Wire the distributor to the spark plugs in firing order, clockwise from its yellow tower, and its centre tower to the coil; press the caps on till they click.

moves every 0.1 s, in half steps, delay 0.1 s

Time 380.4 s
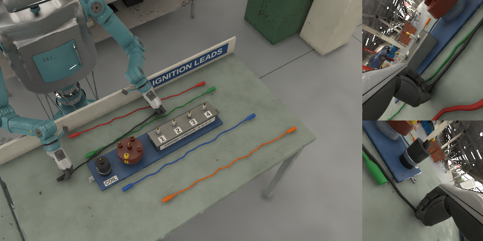C557 R381839402485597481565495424002t517540623i521555624m504559625e308812458 L477839485521597513435504576010t514466624i521440625m504441625e445816566

Rt499490502i500509501m500505500 Lt500501500i500498500m500498500
Ri500508501m500505500 Lt500502500i500498500m500498500
Ri500505500 Lt501503500i500497500m500497500
Ri500502500m500501500
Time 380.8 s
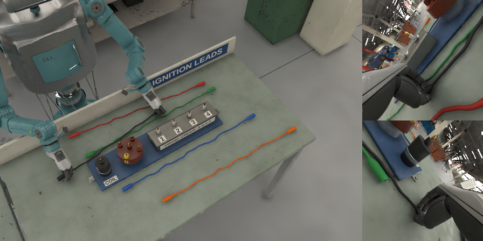C557 R380840402484597482565496424019t515530624i521565625m504565625e307812458 L477840485521597513435503576016t514469624i521438625m504438625e445816566

Rm500499500 Lt501500500i500501500m500499500
R500498500t500496500m500501500 L500496500t500503500i500499500m500497500
R500494500 L500492500t500503500i500498500
R500484500 L500484500
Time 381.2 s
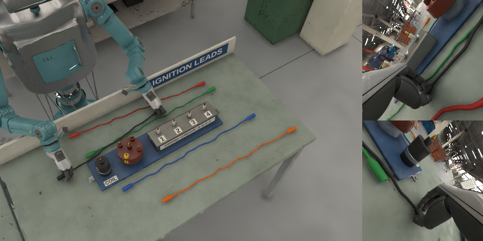C557 R380840402484597482565496424023t515528624i521566625m504566625e307812458 L477839485521597514435503576020t515471624i521436625m504436625e445816566

R500474500t500499500 L500474500
R500460500t500501500 L500460500
R500448500 L502448499
R500440500 L500442500
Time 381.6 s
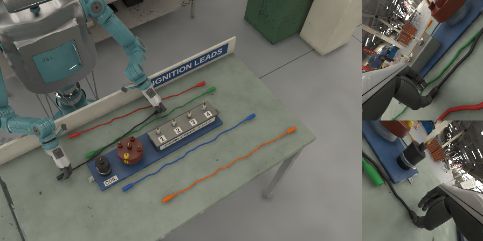C557 R380833402484597482565496424025t515527624i521566625m504567625e308811457 L477833485521597513435503576023t515472624i521434625m504434625e446815565

R500440500 L500440500
R502450499e509480478 L499450498
R500466500 L500464500
R500480500 L500480500
